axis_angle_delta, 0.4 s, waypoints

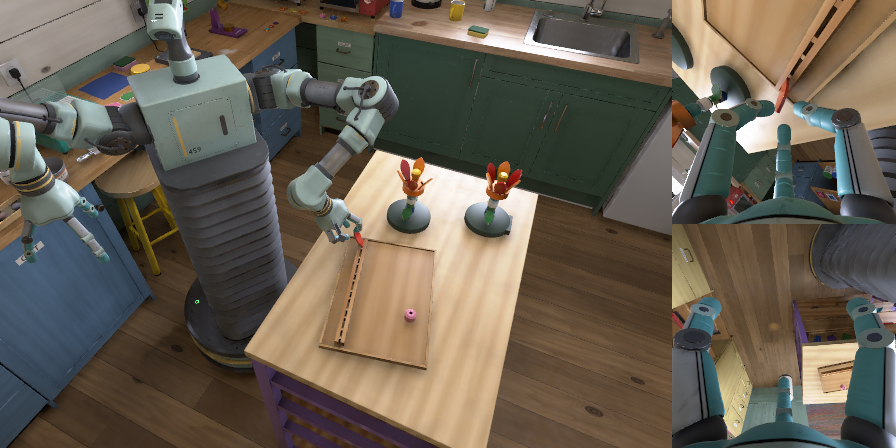R 377 -353 346, 0 0 -100, 0 100 0, 142, tips 0 -82 147, 71 41 147, -71 41 147. L 428 266 97, 2 53 -85, 36 -79 -49, 26, tips 0 21 146, 18 -10 146, -18 -11 147. Base. Camera 1126 -170 991, -60 34 -73, 49 87 0

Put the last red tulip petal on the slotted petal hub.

right position: 0.0 0.0 0.0
left position: 0.4 2.0 -2.7; gripper: 2.6; thumb: 0.0 0.0 0.0; index: 0.0 0.0 0.0; middle: 0.0 0.0 0.0
base: 0.0 0.0 0.0
